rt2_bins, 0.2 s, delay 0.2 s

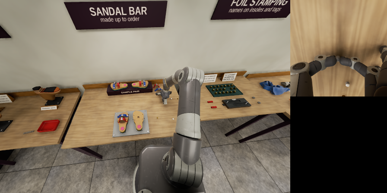R 684 -59 836, 0 0 -100, 100 9 0, 6, tips 0 -17 159, 30 108 169, 0 12 161, -30 109 169. Base. Camera 18 155 1701, 65 -1 -76, -1 -100 0

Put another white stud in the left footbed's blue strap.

0 119 149 153 128 128 128 255 128 128 128 128 128 128 128 128 128 128 128 128 128 128 128
